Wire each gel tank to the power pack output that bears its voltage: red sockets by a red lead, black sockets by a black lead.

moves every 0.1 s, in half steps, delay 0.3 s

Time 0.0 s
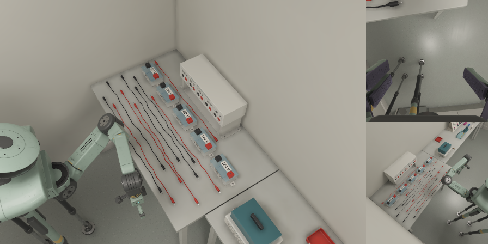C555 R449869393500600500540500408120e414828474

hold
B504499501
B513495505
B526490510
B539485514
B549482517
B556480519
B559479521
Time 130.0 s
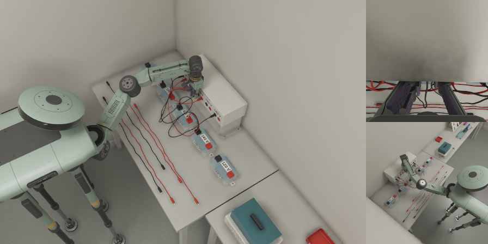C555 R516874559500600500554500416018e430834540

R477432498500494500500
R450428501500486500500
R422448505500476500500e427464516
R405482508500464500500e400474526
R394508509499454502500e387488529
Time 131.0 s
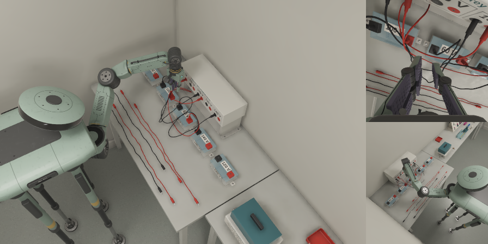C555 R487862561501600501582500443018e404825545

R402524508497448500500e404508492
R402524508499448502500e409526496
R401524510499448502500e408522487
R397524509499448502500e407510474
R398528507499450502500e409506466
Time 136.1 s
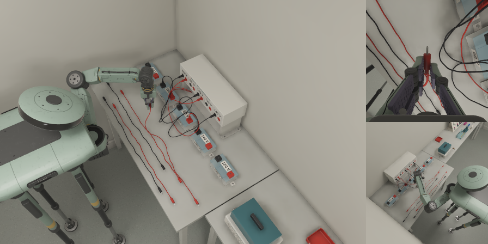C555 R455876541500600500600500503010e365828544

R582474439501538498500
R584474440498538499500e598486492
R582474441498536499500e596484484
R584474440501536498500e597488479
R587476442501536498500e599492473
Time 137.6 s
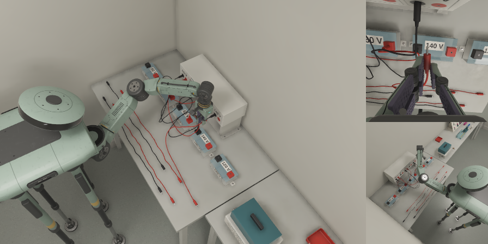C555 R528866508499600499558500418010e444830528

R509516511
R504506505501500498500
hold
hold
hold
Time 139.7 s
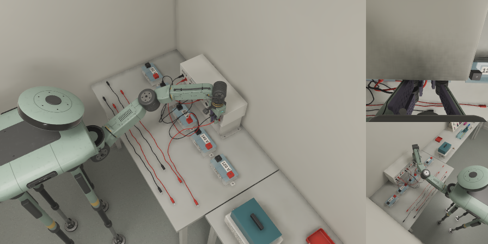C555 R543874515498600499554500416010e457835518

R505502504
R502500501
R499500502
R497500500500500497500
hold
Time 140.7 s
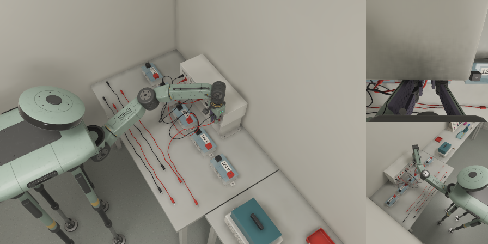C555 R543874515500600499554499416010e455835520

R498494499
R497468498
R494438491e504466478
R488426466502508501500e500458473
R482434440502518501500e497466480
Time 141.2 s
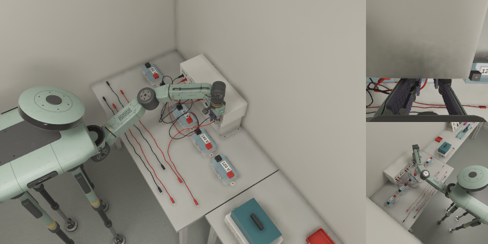C555 R543873515500600499554499416018e455835520

R477464416500530500500e492478497
R474496404500540500500e490488507
R473514398499546502500e492498507
R473518394499550502500
R474522397499550502500
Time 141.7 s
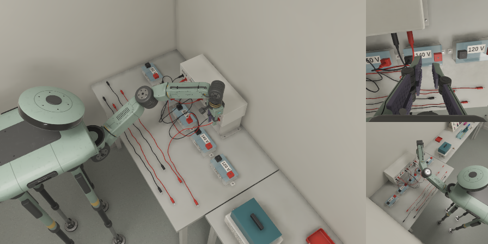C555 R538859501500600500539500408018e454827516

R474522400497552500500
R476522403497552500500e515512489
R475520402500552500500e519506481
R475520402500550500500e521508478
R476520403499550502500e524512473
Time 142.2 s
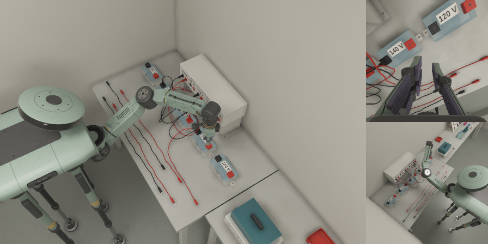C555 R531864473500600500494500400018e455828516

R476520403499550502500e528514468
R475520402500550500500e529512464
R473522398498552499500e529510460
R474522400497550500500
R476530401499548502500
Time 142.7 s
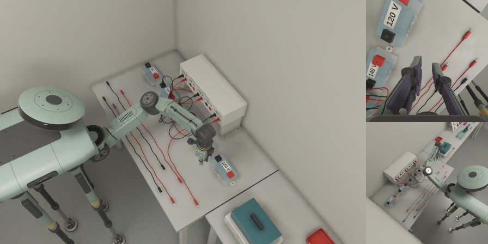C555 R524869447500600500448500414018e461831509

R477540406500544500500
R481554424500538500500
R488562452498528499500e518526479
R493558475498514499500
R498546493
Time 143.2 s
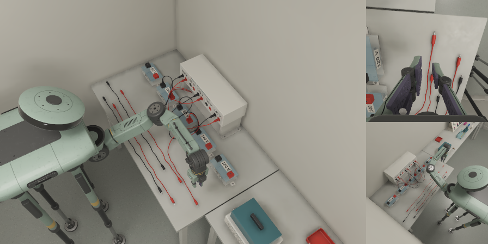C555 R516878421500600501416500445018e469835497

R500526500
hold
hold
hold
hold
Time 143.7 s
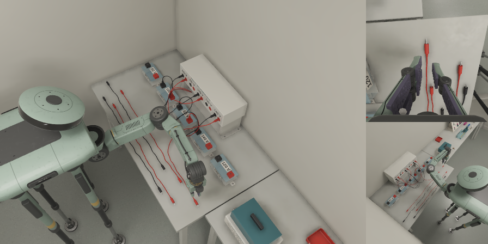C555 R515889416500600500412500453018e472841494

hold
hold
R502500501
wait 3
R500530500
R500560500499498502500
R500576500499496502500e505530506
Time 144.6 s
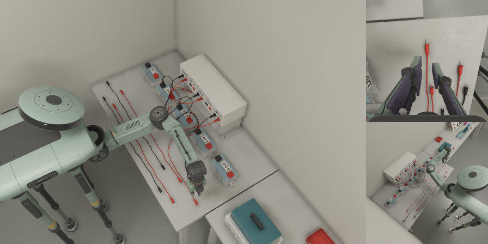C555 R515889416500600500412500453018e472841494

R500574500500496500500
R498560499
R500544500
R500530500
R500522500
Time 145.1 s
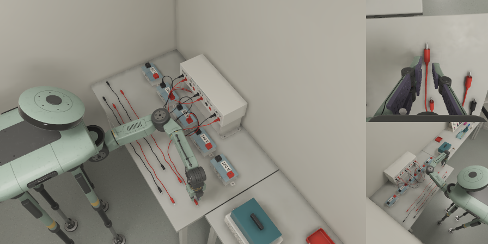C555 R515905416500600500413500451018e473848496

R500512500
hold
hold
R500500500500500500481
hold
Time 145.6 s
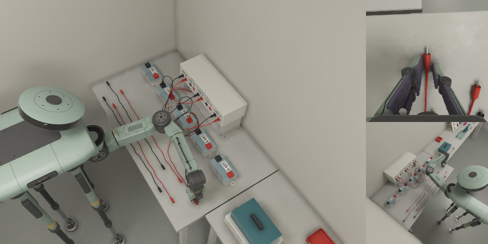C555 R515912416500600500413500451018e474853496

hold
hold
hold
hold
hold
hold
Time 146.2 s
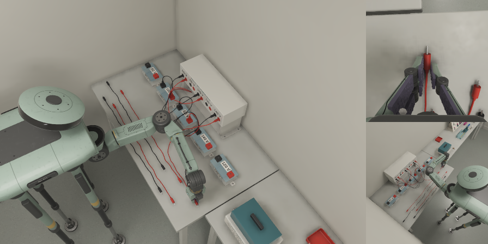C555 R515912416500600500413500451011e474853496

R495476506
R491448516502502501500e491468509
R486426527512512507500e493448492
R484414535526524512500
R488414543538534516500
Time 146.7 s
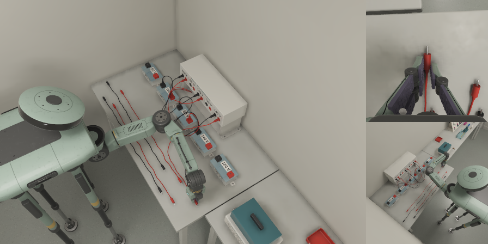C555 R515910417500600500413500451010e473852497

R494418552544540517500
R501432563547540514500e491432454
R506446569547540510500e482426464
R512454575549542504500e478432476
R515466578549542501500e475442487
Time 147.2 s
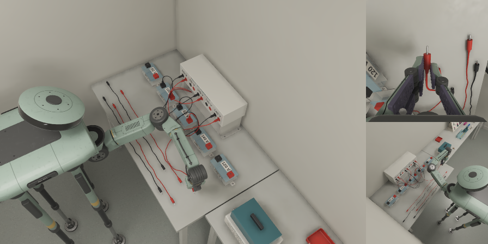C555 R512889427493597525404500473010e472838490

R518472577548542498500e474448496
R519474579548542495500e472456507
R521476577547540490500e474468518
R523478577547540487500e477482535
R525480578545540483500e479494549
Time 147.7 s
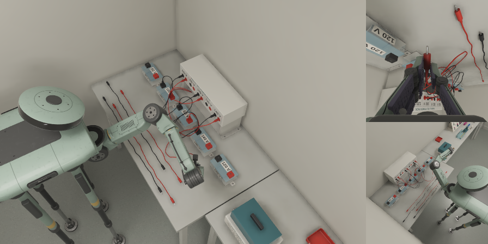C555 R516878447508576565401501511010e466821485

R527484579544540480500e475500561
R531494580541540478500e473506564
R537504579539542474500e475524576
R539518578537542470500e479546586
R539534568531538471500e484564583
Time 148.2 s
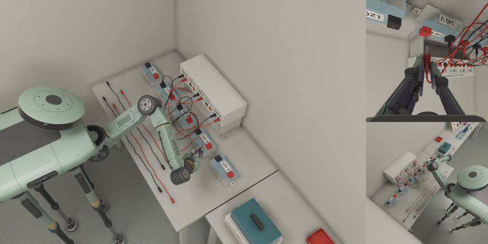C555 R522872468544541580412501547010e460816496

R531548550524528478500e493576571
R519554529513518485500e503568544
R506548512
R502536504501502498500
R500520500
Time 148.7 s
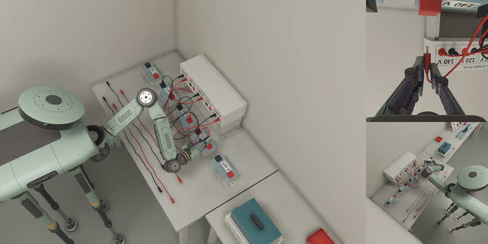C555 R532878486574504567433501574010e455829516

hold
hold
hold
R503504500
R503508500
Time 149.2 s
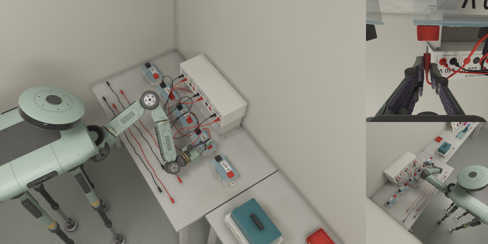C555 R533886488577500564436501577010e457836518

R501510498
R500508500
R500510500
R500512500
R500512500
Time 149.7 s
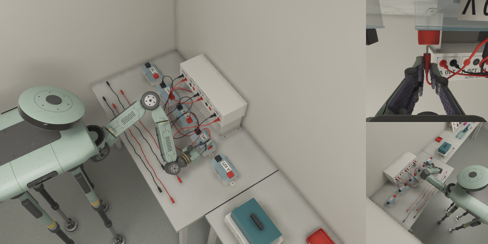C555 R533888488577500564436501577010e458837518

R500516500
R500524500
R500532500
R500532500
R502536501
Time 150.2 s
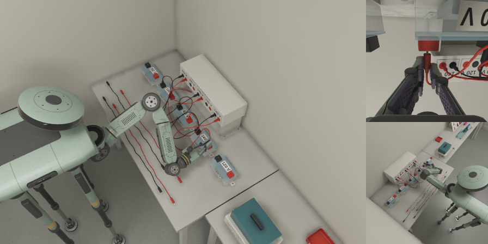C555 R533891488577499564436502577010e459839518

hold
hold
R500516500
R500508500
R500502500
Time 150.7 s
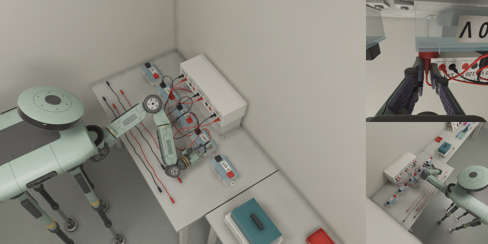C555 R533893488577496564436502577010e460842517

R500496500
hold
hold
R498496499500500500510
R498496499500500500508
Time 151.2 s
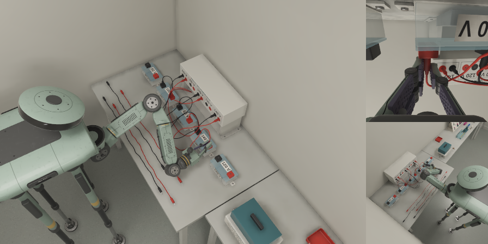C555 R533893488577500564436501577010e459841518

hold
R500500500
R497500498
R479492482
R460480466e507480480
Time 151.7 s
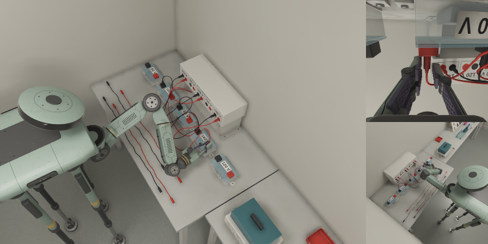C555 R533892488577500564436501577018e459841518

R457458464494492505500e503442465
R464438471485482514500e492420460
R475430480476470522500e486426468
R482436487470460528500e487444473
R480452483464458528500e491452469
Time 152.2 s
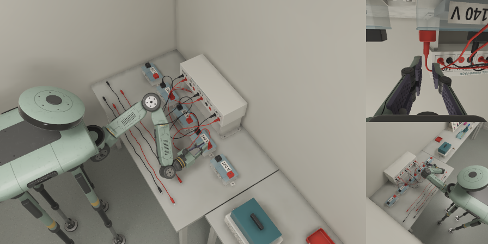C555 R526886482575504567433502575018e460835514

R473460473461458526500e493452462
R466472465459458522500e497460463
R464488464456458520500e500472470
R464500461455458517500e501486478
R462504460456458513500e503496490
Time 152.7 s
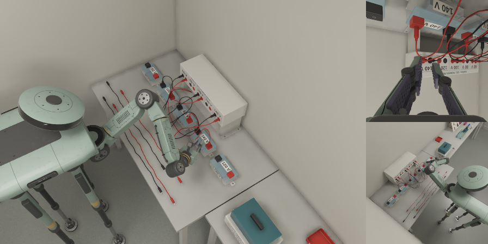C555 R519872476543541580411501546018e457819505

R462506457454458509500e504506501
R463508458454458506500e502514514
R463512458453458503500
R463512458454458499500
R465514457455458494500
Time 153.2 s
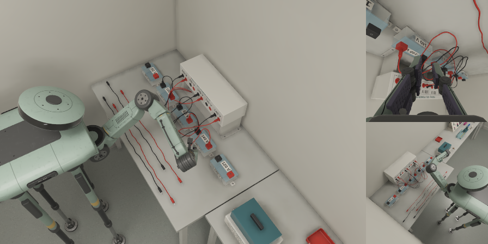C555 R509872465507576565400501509018e457816501

R465518457454458491500e478518551
R466526458455458487500e472524559
R468534459457458484500e479556569
R475544467463464486500e483566567
R482552477471472486500
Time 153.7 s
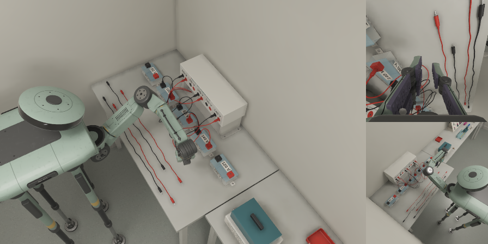C555 R499875453492596526405501470018e454821511

R491552489484484491500
R495544496
R500526500
hold
R500500500498500499500
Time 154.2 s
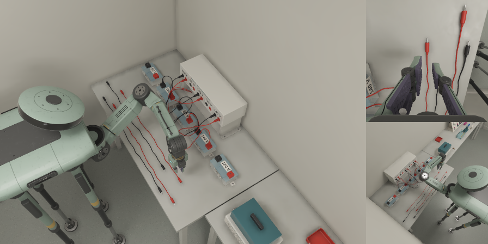C555 R494887447500600500415500447018e450833525

hold
hold
R500530500
R501560498e506520502
R501576498
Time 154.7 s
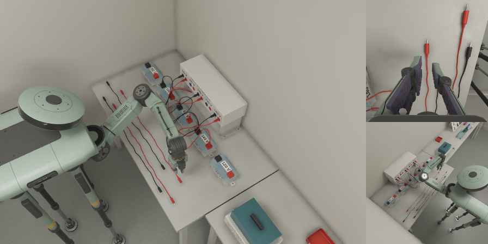C555 R494889447500600500415500447018e450835526

R500574500
R500560500
R500546500
R500532500
R500522500
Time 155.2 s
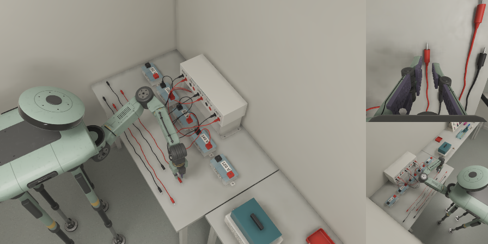C555 R494905447500600500415500447018e452841527

R500512500
hold
hold
R500500500502500501481
Re501494498
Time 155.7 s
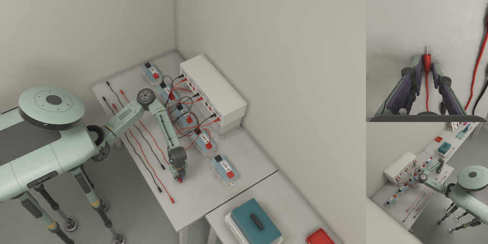C555 R494912447500600500415500447018e453846527

hold
hold
hold
hold
hold
hold
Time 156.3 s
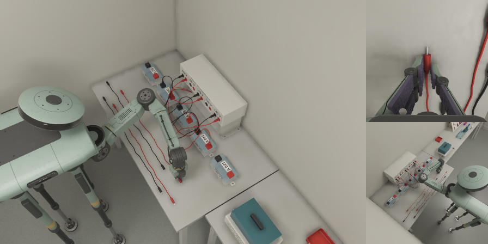C555 R494912447500600500415500447011e453845527

hold
hold
R494474508
R490444517500502500500e476470512
R484418528500508500500e464460518
R478408536500514500500e458466524
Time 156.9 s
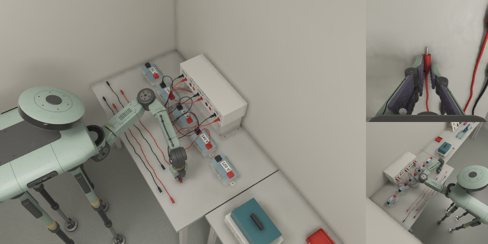C555 R494912447500600500415500447010e453845527

R472412552500520500500e446474533
R465422568500522500500e433480540
R459446584500522503500
R455462596500524503500
R454478600502526501500e412528552
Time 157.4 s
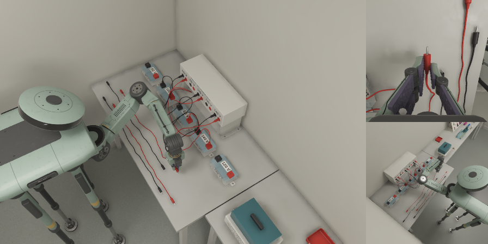C555 R489891455501600500410501456010e442837533

R453488602502526501500e398510545
R452492603502526501500e387498536
R451492605502528501500e381492527
R451490605502528501500e383494518
R453490602502528501500e386486506
